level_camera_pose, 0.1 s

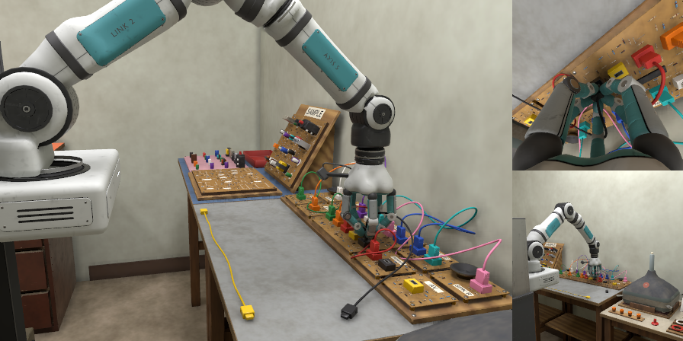R 237 318 835, 2 100 0, 97 -2 23, 8, tips 0 -11 143, 15 -1 142, 6 10 141, -7 10 140, -15 -1 142. Base. Camera 373, 0 22 98, 100 0 0
R559580459502600500597498523008t500500500i500500500m500500500r500500500l500500500 B500500500

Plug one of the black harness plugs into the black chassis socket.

R559580459502600500597498523025t500529475i463508465m480471468r520472469l537507466
